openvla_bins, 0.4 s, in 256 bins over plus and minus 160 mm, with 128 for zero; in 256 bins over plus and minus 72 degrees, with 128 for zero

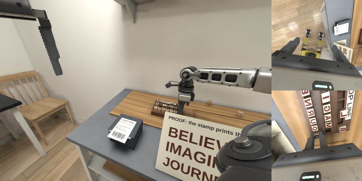R 244 111 535, 0 90 43, 38 -40 84, 17. L -191 -25 144, 0 90 43, 78 -27 56, 110. Base. Camera 396, 0 -90 -43

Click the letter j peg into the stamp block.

128 138 133 128 128 128 21 128 128 128 128 128 128 255 128 128 128
